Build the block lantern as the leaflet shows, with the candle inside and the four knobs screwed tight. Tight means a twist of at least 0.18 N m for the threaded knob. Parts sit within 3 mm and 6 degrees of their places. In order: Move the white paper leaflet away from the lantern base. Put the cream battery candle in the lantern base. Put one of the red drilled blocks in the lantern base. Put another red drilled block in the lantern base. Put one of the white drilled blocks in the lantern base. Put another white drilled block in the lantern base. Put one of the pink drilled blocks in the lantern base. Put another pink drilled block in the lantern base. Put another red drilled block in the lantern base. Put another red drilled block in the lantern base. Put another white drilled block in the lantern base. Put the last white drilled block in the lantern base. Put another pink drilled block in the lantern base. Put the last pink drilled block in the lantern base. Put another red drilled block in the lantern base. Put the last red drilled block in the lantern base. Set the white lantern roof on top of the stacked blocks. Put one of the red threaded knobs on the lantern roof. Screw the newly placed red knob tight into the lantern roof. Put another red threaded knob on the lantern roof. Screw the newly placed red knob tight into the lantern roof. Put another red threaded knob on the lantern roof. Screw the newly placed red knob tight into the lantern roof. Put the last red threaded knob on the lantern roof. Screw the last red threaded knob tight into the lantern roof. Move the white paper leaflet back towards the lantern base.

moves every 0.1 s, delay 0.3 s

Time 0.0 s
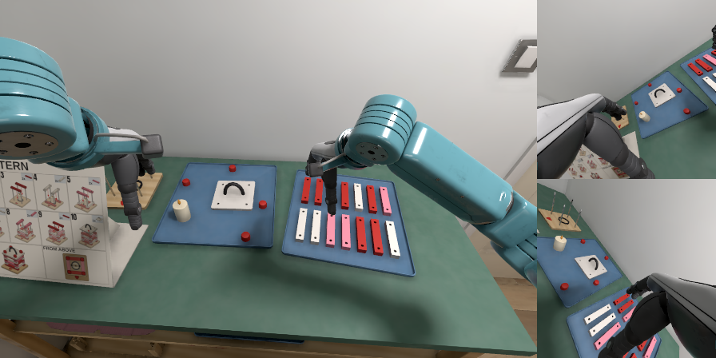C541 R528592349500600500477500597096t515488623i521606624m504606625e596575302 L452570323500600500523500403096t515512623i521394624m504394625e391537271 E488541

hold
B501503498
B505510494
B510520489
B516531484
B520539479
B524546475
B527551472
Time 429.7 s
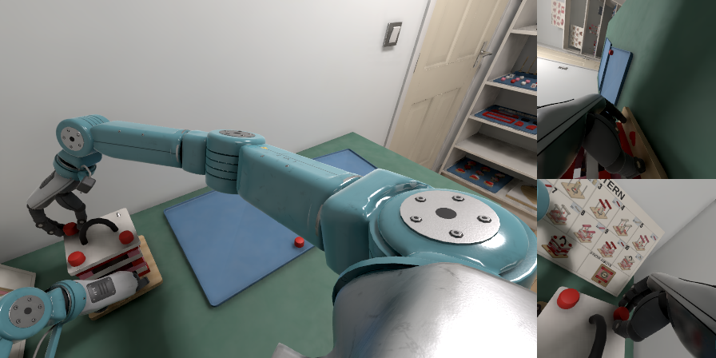C537 R395603344500600500403500474023t515528624i524566625m507567625e486557338 L423634324471586542419502441046t510495623i513411625m506457573e423575224 E441537

R500501501500528500500i499495499
R500501500500532500500t501511497i499494498m500496498
R499501500500538500500m500496499
R499500500500543500500
R499500500500547500500t502510497
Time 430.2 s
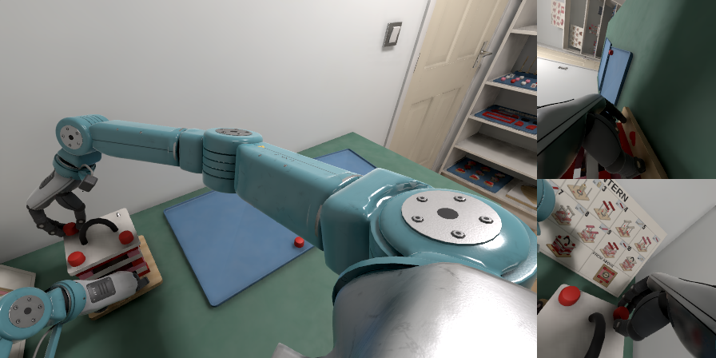C537 R395603344501600500403501475018t515531624i524563625m506564624e487556339 L423634324471586542419502441046t510495623i513411625m506457573e422575224 E441537

R499501501500550500500
R499501501500553500500
R499500501500556500500t503509498i498495499m500497499
R499500501500555500500
R498500501500552500500
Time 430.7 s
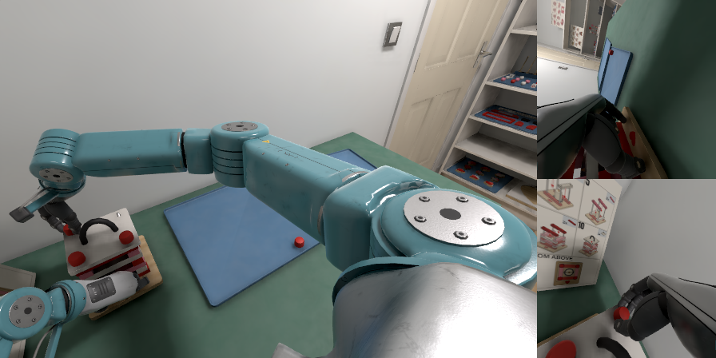C537 R395603344501600500414501551017t514531624i525563625m506563625e489555341 L423634324471586542419502441046t510495623i513411625m506457573e423575224 E441537

R499500500500538500500t501506498i499497499m500499499
R500500500501502499500t500502500i501500500m501500500
R500501501500469499500t500499500i501501500m500501500
R500501501499452500500i500501500m500501500e536502540
R500501501499445500500t500499500i500503500m500502500
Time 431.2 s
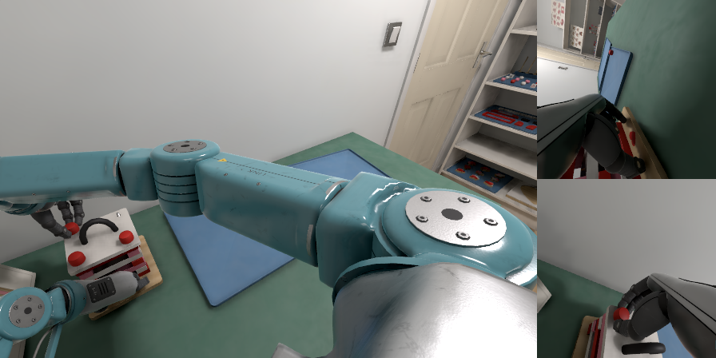C537 R395603344500600499482500598018t514530624i524562625m506563624e472554324 L423634325471586542419502441046t510495623i513411625m506457573e423575224 E441537

R501501501499444499500t500499500i500503500m500502500
R501502501499444500500e526500520
R500501501499448500500
R499500502499454501500
R499501502499458500500t500503500i499498500m500498500
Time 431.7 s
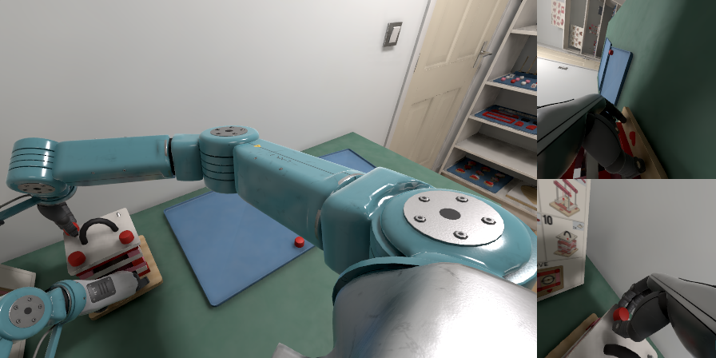C537 R395603344501600500420501560023t515528624i524566625m506566625e487555339 L423634324471586542419502441046t510495623i513411625m506457573e422575224 E441537

R499501502499463500500i499499500m501500500
R499501501499467500500t501507499i499497500m500498500
R499501501499470500500t501511497i499495499m500497499
R499501501500476500500t501512496i499494498m500495498
R499501501501497500500t500512496i499493498m500494498
